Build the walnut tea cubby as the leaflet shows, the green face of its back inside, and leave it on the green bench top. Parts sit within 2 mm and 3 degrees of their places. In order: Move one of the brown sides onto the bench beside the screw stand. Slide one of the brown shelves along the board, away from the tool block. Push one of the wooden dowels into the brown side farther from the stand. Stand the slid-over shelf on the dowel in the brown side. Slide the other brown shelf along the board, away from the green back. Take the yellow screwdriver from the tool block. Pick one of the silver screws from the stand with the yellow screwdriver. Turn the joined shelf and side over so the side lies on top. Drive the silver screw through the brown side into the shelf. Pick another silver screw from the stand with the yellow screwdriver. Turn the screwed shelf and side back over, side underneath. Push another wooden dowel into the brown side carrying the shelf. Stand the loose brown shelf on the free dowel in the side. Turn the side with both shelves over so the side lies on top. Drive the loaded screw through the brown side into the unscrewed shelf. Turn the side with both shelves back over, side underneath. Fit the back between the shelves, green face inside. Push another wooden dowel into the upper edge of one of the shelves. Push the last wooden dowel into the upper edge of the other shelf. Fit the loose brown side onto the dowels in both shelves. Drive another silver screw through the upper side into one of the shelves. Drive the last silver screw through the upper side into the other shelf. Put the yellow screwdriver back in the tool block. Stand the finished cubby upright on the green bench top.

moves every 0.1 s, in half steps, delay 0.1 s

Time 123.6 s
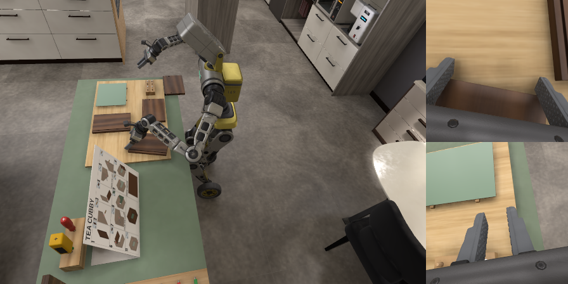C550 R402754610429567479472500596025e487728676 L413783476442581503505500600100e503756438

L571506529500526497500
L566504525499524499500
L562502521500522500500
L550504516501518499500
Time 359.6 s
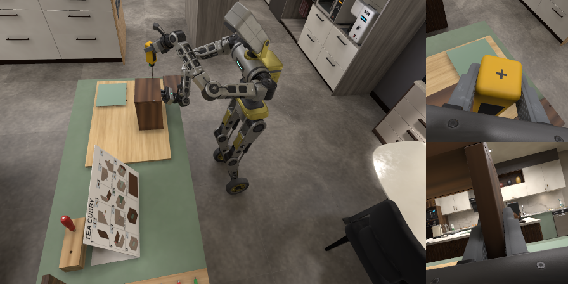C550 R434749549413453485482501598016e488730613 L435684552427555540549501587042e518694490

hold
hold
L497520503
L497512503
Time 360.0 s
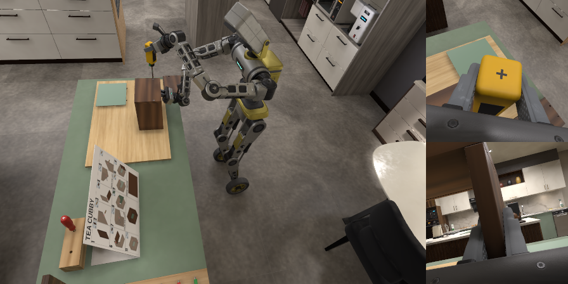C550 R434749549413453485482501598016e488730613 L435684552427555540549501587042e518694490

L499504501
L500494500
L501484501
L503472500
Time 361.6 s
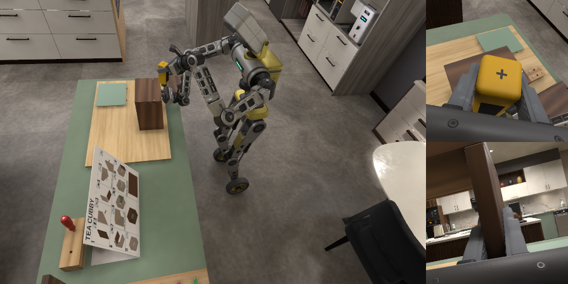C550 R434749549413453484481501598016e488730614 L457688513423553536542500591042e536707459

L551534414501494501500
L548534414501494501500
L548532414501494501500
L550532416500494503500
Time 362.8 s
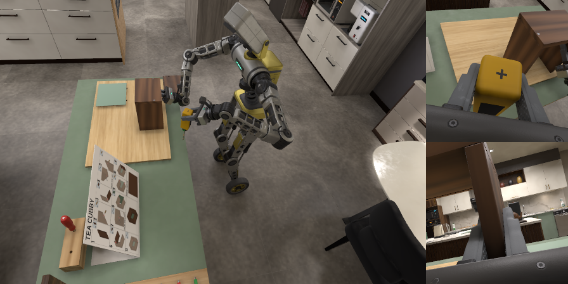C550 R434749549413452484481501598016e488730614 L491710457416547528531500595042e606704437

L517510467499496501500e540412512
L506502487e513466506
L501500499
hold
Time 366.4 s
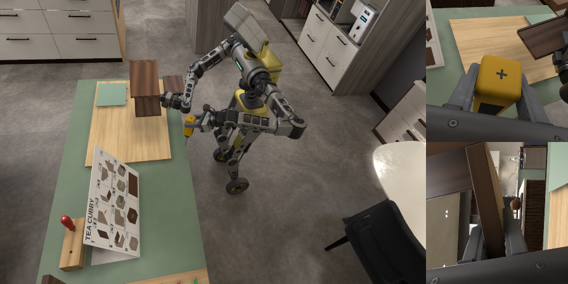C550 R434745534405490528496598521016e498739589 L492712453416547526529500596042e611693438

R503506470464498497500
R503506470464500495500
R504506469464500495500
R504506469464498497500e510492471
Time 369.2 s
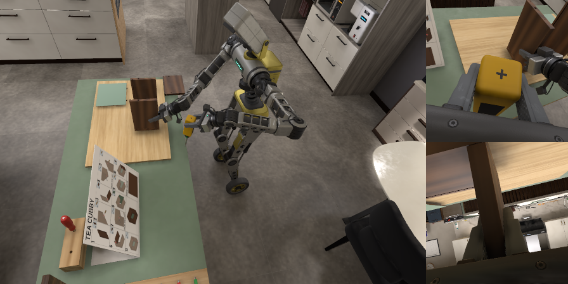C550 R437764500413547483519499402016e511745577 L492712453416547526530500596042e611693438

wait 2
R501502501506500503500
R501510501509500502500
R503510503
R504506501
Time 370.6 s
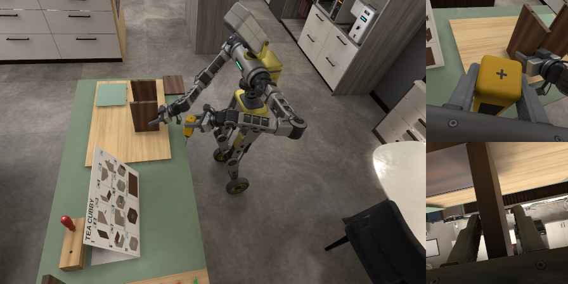C550 R437766500414547483519501402040e511745576 L493712453416547526530500596042e611693438

R529500507
R553500510
R563500511
R563498511
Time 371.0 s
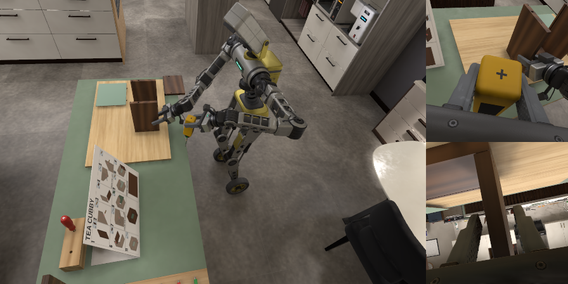C550 R443766501414548483519501402040e513749578 L493712453416547526530500596042e611693438

R563498511
R560498511e518522516
R537500507
R511500502
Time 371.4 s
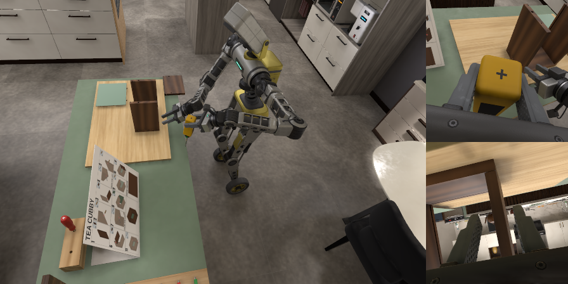C550 R457766504414548483519501402040e518755582 L493712453416547526530500596042e611693438

hold
hold
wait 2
R499500499
R499502499
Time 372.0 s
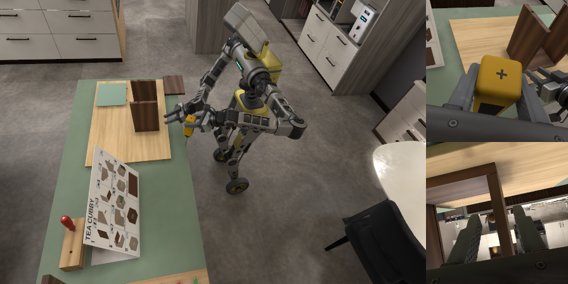C550 R458766504414548484519501402040e518756582 L493712453416547526530500596042e611693438

hold
hold
hold
R500496508507494504500
R499490518515490508500
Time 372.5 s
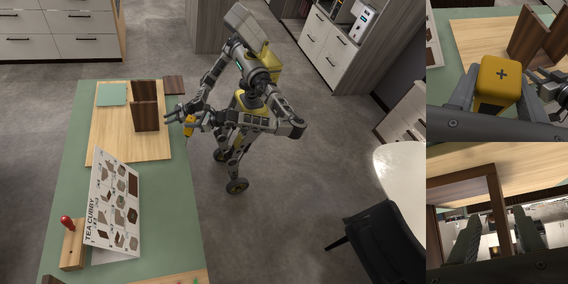C550 R458766504414548484519501402040e518756582 L493712453416547526530500596042e611693438

R501486528520486510500
R502484534526482513500
R500482535528480514500
R500482535528478514500
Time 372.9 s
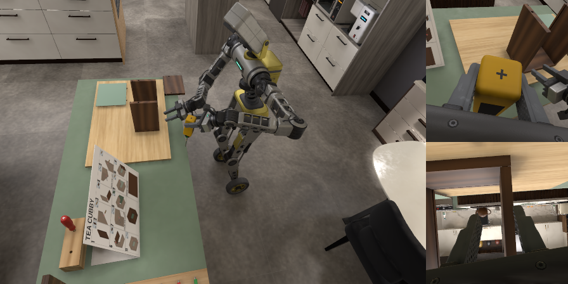C550 R458764509412544481528517406040e515757589 L493712453416547526530500596042e611693438

R500482535528478514500
R500482535528480514500e473492551
R502482534528480514500e471488549
R503482535529480516500
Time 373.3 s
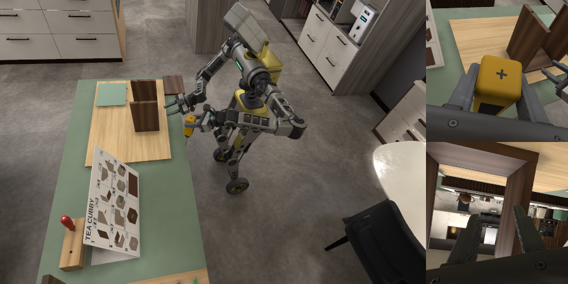C550 R458760517411538475540539417040e510757601 L493712453415547526530500596042e611693438

R502482537529480516500
R500482535528480514500
R502482534528480514500
R502484534528480514500
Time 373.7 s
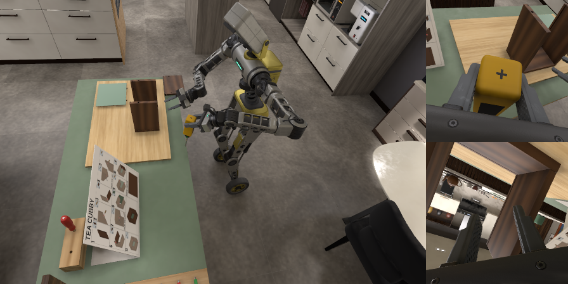C550 R458755526411534468546563437040e503753615 L493712453416547526530500596042e611693438

R503484535528480514500
R503482535528480514500
R502482534528480514500
R502484534528480514500e481464553
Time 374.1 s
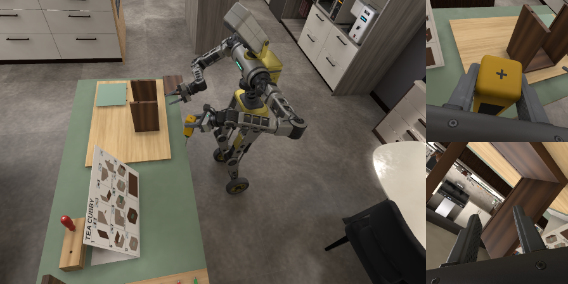C550 R459752532413531462547577456040e500749624 L493712453416547526530500596042e611693438

R503484535528480514500e483460555
R502482537528480514500
R500484538529482513500
R499486540532484510500
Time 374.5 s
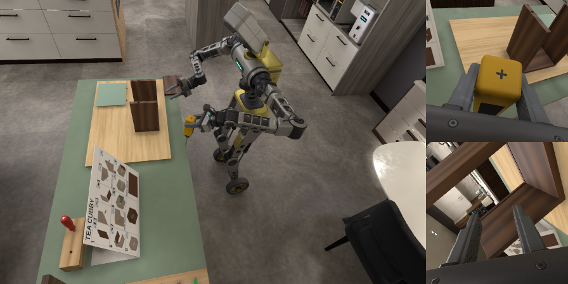C550 R459748540416531456542589481040e497741635 L493712453416547526530500596042e611693438

R496486540534488507500
R495484541534490504503
R493486543537494501500
R491488546537500498500
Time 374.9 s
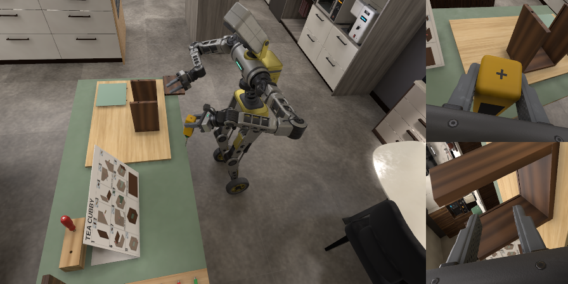C550 R459745549418537456537592508042e495732645 L493712453416547526530500596042e611693438

R488488546537502496500
R488488546538502494500
R489488544538502497500
R489490544538500497500
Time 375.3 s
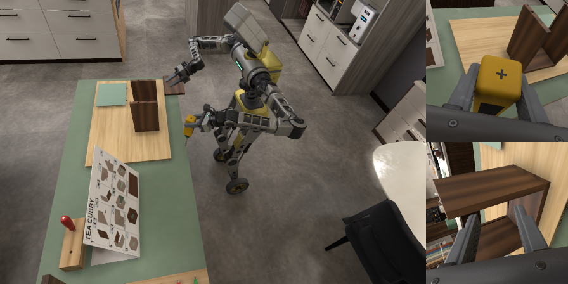C550 R456743559419550468540585534043e493724648 L493712453416547526530500596042e611693438

R489492544537498496500
R489494544537494496500e498464514
R489496542535490497500e502466521
R489498539534486498500
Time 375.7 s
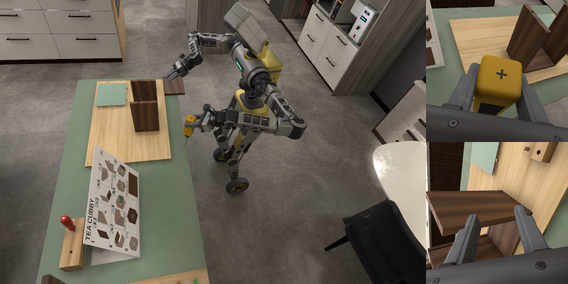C550 R454741568421559482540572557043e492716650 L493712453416547526530500596042e611693438

R490500537532482497500
R492502533531480496503
R493506531530478497500
R493508529528474499500
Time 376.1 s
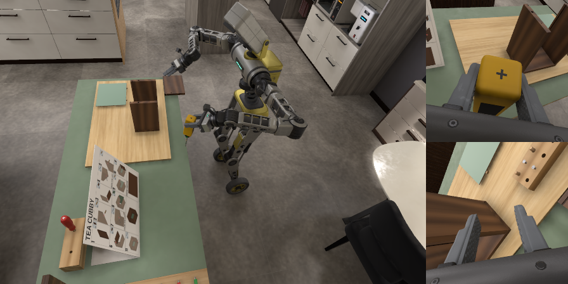C550 R452741576425564487533554577046e494711655 L493712453416547526530500596042e611693438

R494508527527474497500
R494508527525474496500
R494508527525474496500
R494508527527472497500
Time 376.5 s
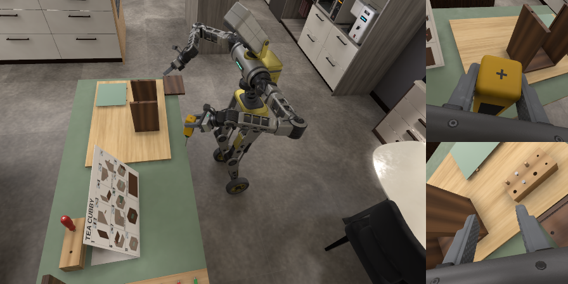C550 R450743582428569487517536592046e498708661 L493712453416547526530500596042e611693438

R494508527527472497500
R493508529525474496500
R493508529525474496500
R494508527525474496500
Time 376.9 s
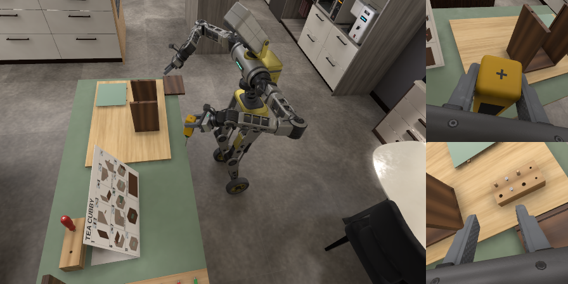C550 R449745589434574486496515599046e503705667 L493712453416547526530500596042e611693438

R495508523521478498500
R496506516515484498500
R498502509508492500500
R499500504
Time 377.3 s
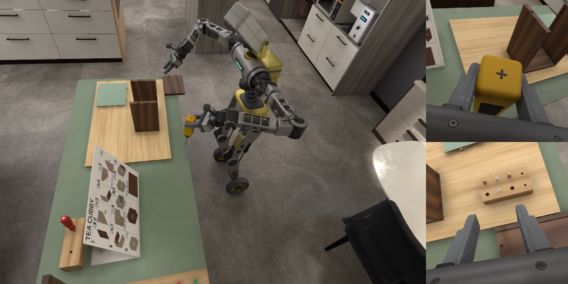C550 R448746593437576487482501598046e504704669 L493712453416547526530500596042e611693438

hold
hold
R501502499
R501510499e500506500 L500508500e497514500
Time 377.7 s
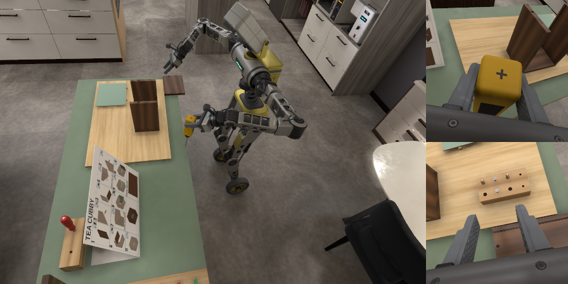C550 R448746594437576488481500598046e505704669 L493712453416547526530500596042e611693438

R500526500e500522500 L500524500e499532499
R500540500e500536500 L500540500e500534500
R500544500e500538500 L500542500e501530501
R500544500e500540500 L501542501e501534501
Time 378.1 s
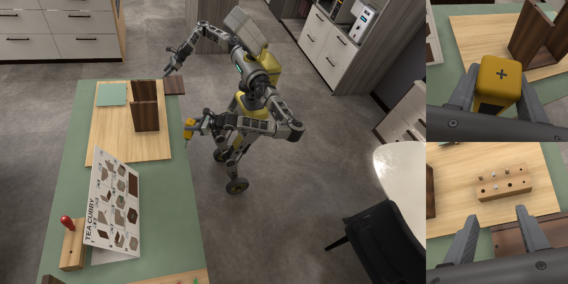C550 R448753594437577488481500598046e505709669 L492719453416547526530500596042e611698438

R500540500e500540500 L501538501e500540500
R500536500e500538500 L500534500e500538500
R500526500e500534500 L500524500e497538500
R501512501e500522500 L500512500e500526500
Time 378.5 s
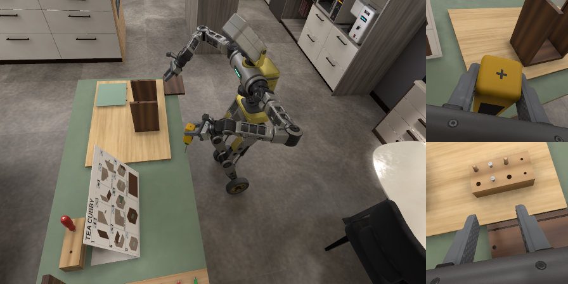C550 R448761593437576488481500598046e504717669 L493727453416547526530500596042e611706438

R501502501 Le500510500
hold
hold
hold
B501500500
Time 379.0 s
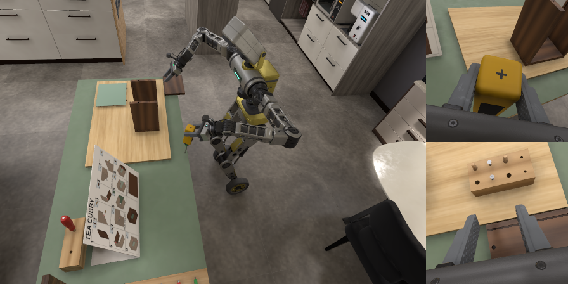C550 R448762594437576488481500598046e505720669 L492728453416547526529500596042e611709438

B507500500
B519500500
B533500500
L496502499 B546500500
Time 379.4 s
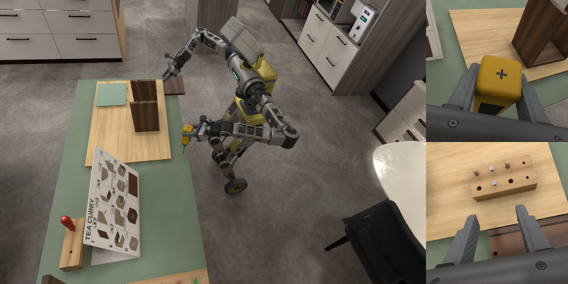C550 R443762592436576488481500598046e501720668 L488728452415547526529501596042e608709437

B554500500
B559500500
B561500500
B560500500
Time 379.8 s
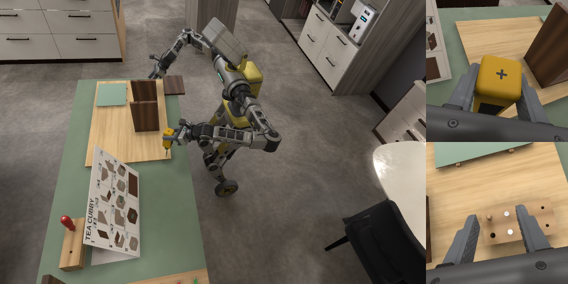C550 R420762585437576488481500598046e480720661 L465728444416547526529500596042e586709430

B555500501
B547500501
B536500500
B524500500
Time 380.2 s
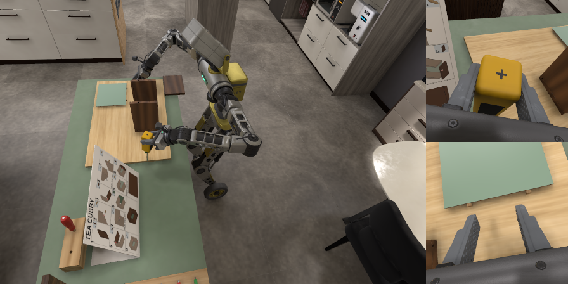C550 R398762577437577488481500598046e457720654 L443728437416547526529500596042e564709423

B510500500
hold
hold
hold
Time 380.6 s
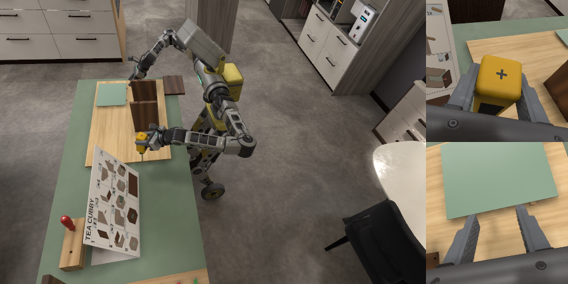C550 R394762576437576488481500598046e451720652 L439728436415547526529500596042e557709421

hold
hold
hold
R491536498
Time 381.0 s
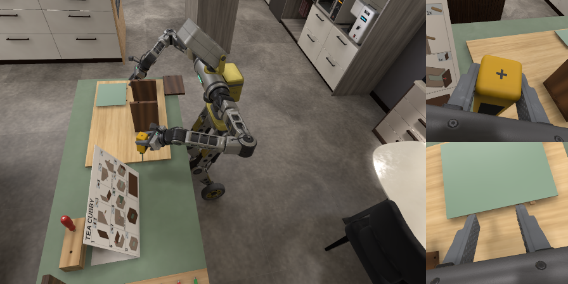C550 R394762576437576488481500598046e451720652 L439728436415547526529500596042e558709421

R483570495
R480580495
R481570497500498500500
R484558496
